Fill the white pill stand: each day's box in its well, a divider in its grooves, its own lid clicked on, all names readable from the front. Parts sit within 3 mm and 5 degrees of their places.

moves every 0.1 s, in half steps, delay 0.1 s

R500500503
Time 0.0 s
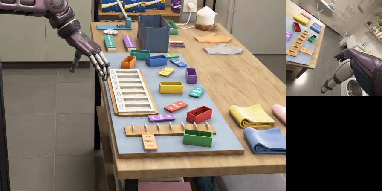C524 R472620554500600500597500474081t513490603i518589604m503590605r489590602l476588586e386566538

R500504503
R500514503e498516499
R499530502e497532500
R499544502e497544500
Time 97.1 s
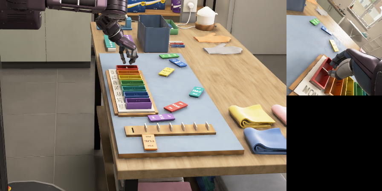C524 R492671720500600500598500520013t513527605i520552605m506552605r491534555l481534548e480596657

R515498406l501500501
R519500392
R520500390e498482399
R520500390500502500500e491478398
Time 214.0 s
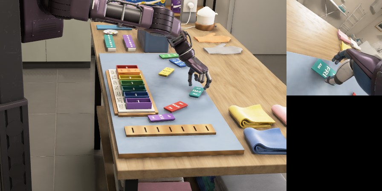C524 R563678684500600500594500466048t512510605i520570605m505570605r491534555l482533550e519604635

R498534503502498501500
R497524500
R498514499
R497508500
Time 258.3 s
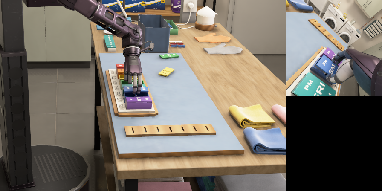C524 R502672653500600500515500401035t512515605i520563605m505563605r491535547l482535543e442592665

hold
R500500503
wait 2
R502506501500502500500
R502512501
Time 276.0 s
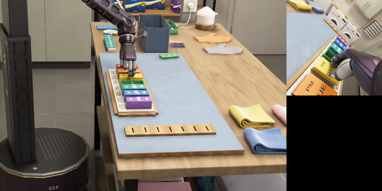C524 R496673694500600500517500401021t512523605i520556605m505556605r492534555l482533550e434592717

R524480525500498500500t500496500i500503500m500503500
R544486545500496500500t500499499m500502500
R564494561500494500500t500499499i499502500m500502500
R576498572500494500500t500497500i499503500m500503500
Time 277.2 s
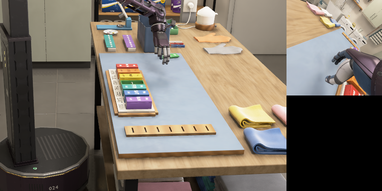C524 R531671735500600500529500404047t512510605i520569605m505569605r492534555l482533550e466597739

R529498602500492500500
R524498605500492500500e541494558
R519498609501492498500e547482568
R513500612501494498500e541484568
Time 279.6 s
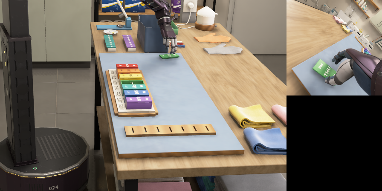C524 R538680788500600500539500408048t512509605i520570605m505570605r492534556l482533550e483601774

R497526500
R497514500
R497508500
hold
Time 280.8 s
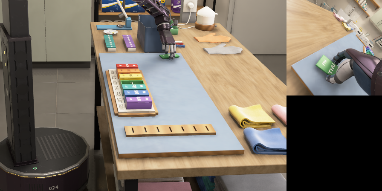C524 R538685788500600500539500408037t512515605i520564605m505564605r492534555l482533549e483604775

Rt501515497i499491499m500492498l500500498
Rm499491498r500500498l500500498
Rr500500498
Rr500500498l501500498
hold
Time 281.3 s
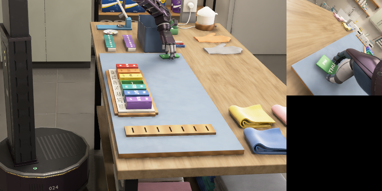C524 R538685788500600500539500408035t513516604i520563605m505563605r492534551l482533546e483604775

R497492500t500515497r500500498l500500498
R495480496
R488462479500502500500
R479448452r500501498l500501499
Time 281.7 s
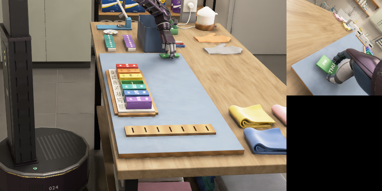C524 R538684787500600500539500408035t512515604i519563606m505563605r492534550l482533544e483603774

R472442427500504500500e482452421
R466444412500506500500
R463458405500506500500
R460476403500506500500r499501499l500501499
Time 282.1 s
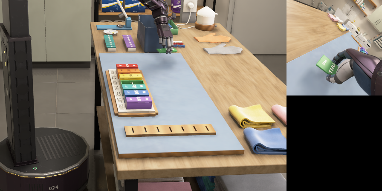C524 R533673774500600500536500407035t512515604i519563606m505563605r492534548l482534544e479594759

R460490403500506500500
R462498404499506502500
R463498402499506502500
R463498402500506500500
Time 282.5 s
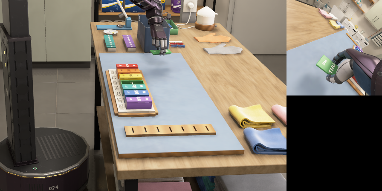C524 R525670754500600500532500405035t512515604i519563606m505563605r491535547l482535543e469592742

R461498401500506500500
R462500404500506500500
R462500404498506499500
R462500404498506499500
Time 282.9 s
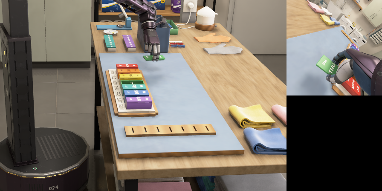C524 R517670731500600501528501404035t512515604i519563606m505563605r491535547l482535543e454593728

R462498404499506502500
R463498402499506502500
R463498402498506499500
R462498404498506499500
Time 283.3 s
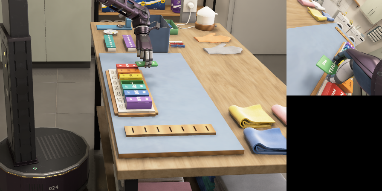C524 R510670714499600500524500403035t512515604i519563606m505563605r491535547l482535543e446594723

R462498404500506500500
R463498402500506500500
R465500409
R470502420498504499500t499515497i500492498r500501500
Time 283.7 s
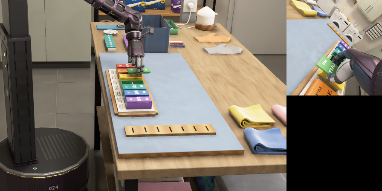C524 R502670691500600500520500402035t512515604i519563606m505563605r491535547l482535543e436594718

R477504440
R487508468
R494508488
hold
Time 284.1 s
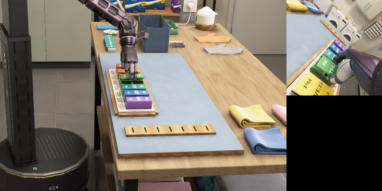C524 R498672681500600500519500402035t510515604i520563605m505563605r491536547l482535543e435594718

R500500503500502500500t502515497i499493499m500492498
hold
hold
hold
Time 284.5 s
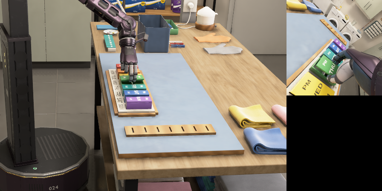C524 R498672680500600500518500402035t511515604i520563605m505563605r491536547l482535543e435594718

hold
R499498504
R501498506
hold
hold
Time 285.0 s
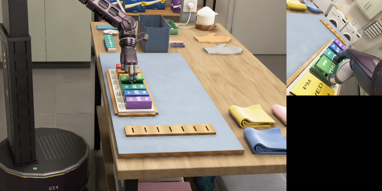C524 R498672680500600500518500402035t511515604i520563605m505563605r491536547l482535543e435594718

Rt503516497
hold
hold
R502504504500502500500
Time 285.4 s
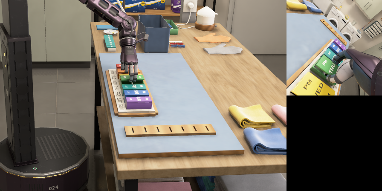C524 R498672680500600500518500402035t512515604i520563605m505563605r491536547l482535543e435594718

R504510505
R502512504500502500500
R500508503
R500506503
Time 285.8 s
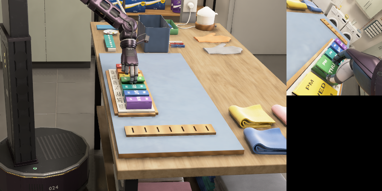C524 R498675681500600500516500401035t512515604i520563605m505563605r491536547l482535543e438594719

R500504503
R498504503
R498504503
hold
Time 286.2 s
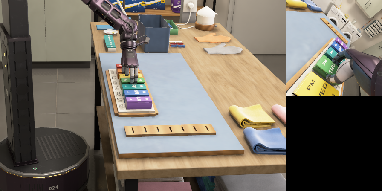C524 R498676681500600500516500401035t512515604i520563605m505563605r491536547l482535543e439594719

hold
Rt500512498i500494499m500495499
Rt500504500i500498500m500498500
Rt500499500i500501500m500501500
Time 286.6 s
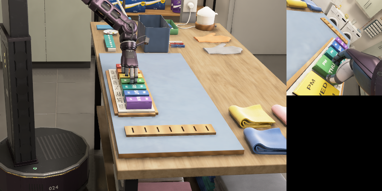C524 R498676681500600500516500401036t512515604i520563605m505563605r491536547l482535543e439594719

Rt500497500i500503500m500503500
Ri500503500m500503500
hold
R499498502m500503500
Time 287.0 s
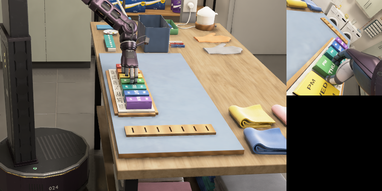C524 R498676681500600500516500401041t512512605i520566605m505564605r491536547l482535543e439594719

R499484502
R499472502m500504500
R499476502m500501500r500500501l500500501
Rr500498503l500499503
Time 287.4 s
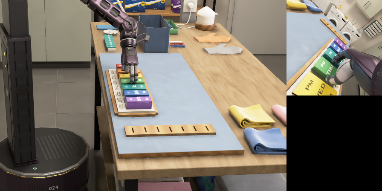C524 R498673681500600500516500401043t512512605i520566605m505568605r491536547l482535543e437594718

Rr500498505l501497504
Rt501506500i500494500m500495500r500498507l501498506
Rt501512500i500488500m500488500
Rt500512500i500488500l500500503
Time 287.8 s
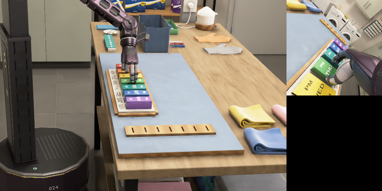C524 R498672681500600500516500401032t513517605i520561605m505562605r492533554l482533549e436594718

Rt500504500i500495500
Rt500504500i500497500m500496500
Rt500502499m500499500
Rt501508498i500495499m500497499r500501499l500500499
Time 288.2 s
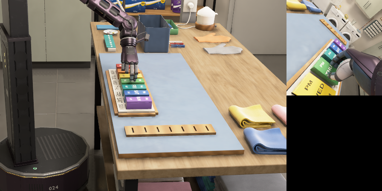C524 R498672681500600500516500401019t513523605i520554606m505555605r492533555l482533550e436594718

Rt500502500i500498500m500499500r500501500l501500500
Rt500506499i499496499m500497499r500500499l500500499
R500504503t500499500i500501500m501500500r500500501l500500501
R500510503t500498501i500502501m500500501
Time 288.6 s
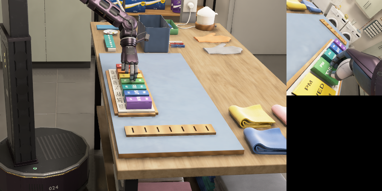C524 R498673681500600500516500401010t513529603i519550605m505552604r492534555l482533549e437594718

R500512503i501503501m500501501r500500501
R499510502
R499512502
Rt499497500i500503500
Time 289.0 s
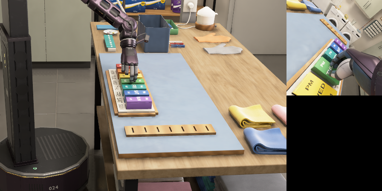C524 R498674681501600500516500401012t513528604i520551605m505553605r492534556l482533550e438594719

hold
Rt499496500
Rt499496501
R500502503t499493501i501506501m500503501
R499488504499496502500i501507501m501504501
R501470506500486500500t499491501i501508501m501506501
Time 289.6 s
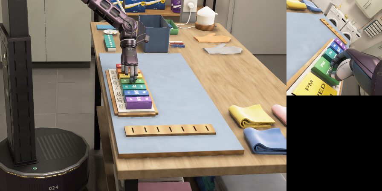C524 R498674681500600500516500401014t513527604i520552605m505553605r492534556l482533550e438594719

R500448510500470500500t500497500i500503500m500503500
R500436513500454500500t501497500i499503500m500504500
R499434514498442499500t501499500i499501500
R502436514500438500500t500496500i500504500m500505500
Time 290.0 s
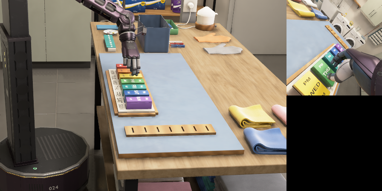C524 R499665682500600500535500406027t512519604i520559605m505558605r492534556l482533550e429593716

R503438512500438500500
R504442515500438500500t500493500i500506500m500506500
R504446515500436500500t500495500m500505500
R504460515500436500500t500493500i500507500m500507500
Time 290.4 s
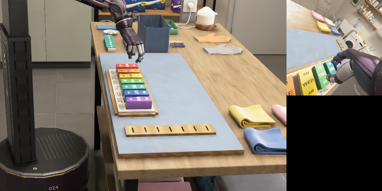C524 R499653684500600500572500430036t512515604i520564605m506564605r492534556l482533550e418591714

R504480515500436500500
R504494515500436500500t500494500i500506500m500506500
R502500514500438500500
R504500515500436500500
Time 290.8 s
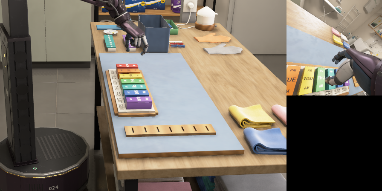C524 R500648687500600500595500468051t512508604i520571606m506571606r492534556l482533550e415591713

R504500515500436500500
R505500516500436500500
R504500518500436500500
R504498515500446500500
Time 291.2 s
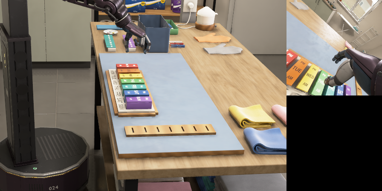C524 R501648689500600500599500512055t512506604i520573606m506573606r492534556l482533550e419596714

R502498511498460499500
R501498508498476499500
R499498504500490500500
hold
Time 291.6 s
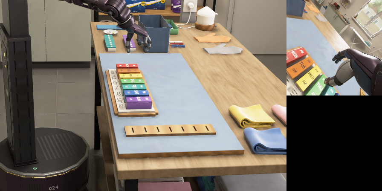C524 R502648691501600500591499541055t512506604i520573606m506573606r492534556l482533550e425597715

hold
hold
hold
hold
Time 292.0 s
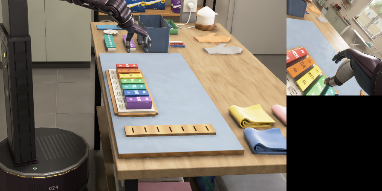C524 R501648691500600501591499542055t512506604i520573606m506573606r492534556l482533550e426597715

hold
hold
hold
hold
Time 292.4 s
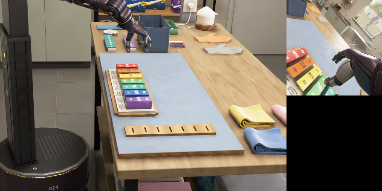C524 R501648691500600500591500542055t512506604i520573606m506573606r492534556l482533550e426597715

done
